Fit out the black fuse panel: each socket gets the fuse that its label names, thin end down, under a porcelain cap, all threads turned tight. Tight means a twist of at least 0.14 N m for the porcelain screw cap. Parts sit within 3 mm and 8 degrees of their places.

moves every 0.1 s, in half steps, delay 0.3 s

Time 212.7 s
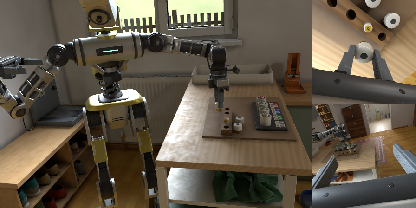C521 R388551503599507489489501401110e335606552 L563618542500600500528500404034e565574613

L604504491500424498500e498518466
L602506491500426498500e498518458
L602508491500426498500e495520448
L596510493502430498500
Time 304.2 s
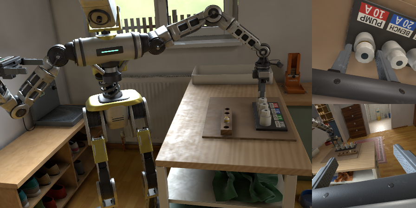C521 R388551503599507489489501401110e334606552 L619629592500600500505500400047e563531608

L500500500500390500500
L500500500500390500500
L500500500500390500500
L500500500500390500500
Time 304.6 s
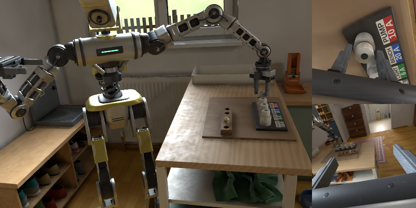C521 R388551503599507489489501401110e334606552 L619629592500600500570500429047e563530604

L500498500500400500500
L500500502500440500500
L500500500500480500500
hold
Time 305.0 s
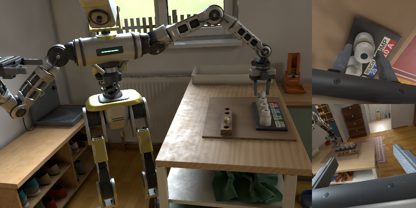C521 R388551503599507489489501401110e334606552 L619629592500600500599500512047e563529595

hold
L500500500500500500478
hold
hold
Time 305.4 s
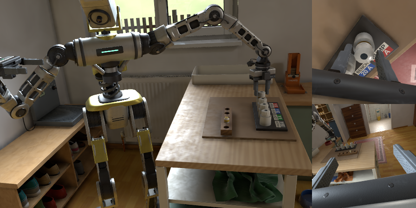C521 R388551503599507489489501401110e334606552 L619629592500600500598500521047e563529594

hold
L500500500500512500500
L500500500500556500500
L500500500500598500500
L500500500500616500500
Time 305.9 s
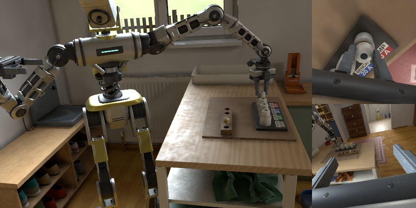C521 R388551503599507489489501401110e334606552 L619629592500600500598500520034e563529595

L500500500500620500500
L498500500500620500500e503504528
L498500500500620500500
L498500500500620502500
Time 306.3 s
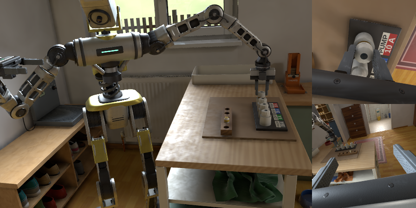C521 R388551503599507489489501401110e334606552 L619629592500600500592500461034e563529600

L498500500500618502500
L498500502500618500500
L498500502500620500500
L498500502500620500500
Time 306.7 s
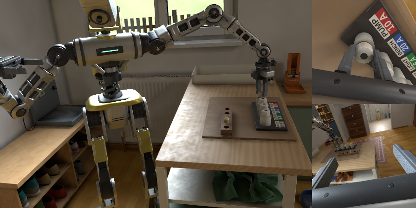C521 R388551503599507489489501401110e335605552 L619629591500600500516500401034e564531608

L498500502500620500500
L498500502500620500500
L498500502502620500500
L498500502502620500500
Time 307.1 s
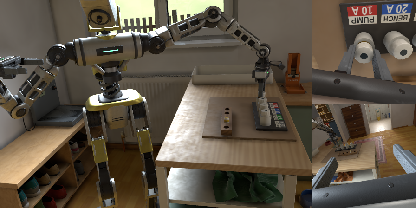C521 R388551503599507489489501401110e335605552 L619629591500600499433500426034e564534615

L500500502500618500500
L500500502500618500500
L500500502500620500500
L500500502500620500500
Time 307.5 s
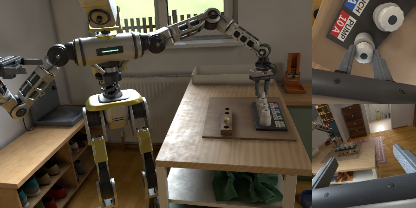C521 R388551503599507489489501401110e335605552 L619629591500600500400500507034e564537619

L500500502500620500500
L500500502500620500500
L500500502500608500500
L500500502500566500500
